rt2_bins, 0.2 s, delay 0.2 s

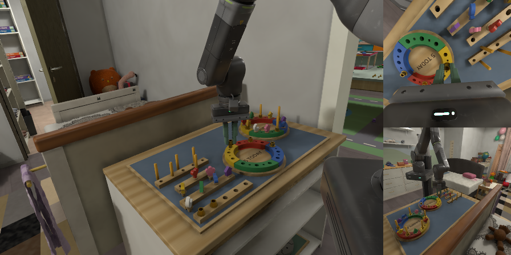R 402 349 97, 0 0 -100, -37 93 0, 14. Base. Camera -276 232 439, 87 32 -39, 31 -95 -9

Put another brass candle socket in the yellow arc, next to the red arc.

0 144 130 122 128 128 128 255 128 128 128
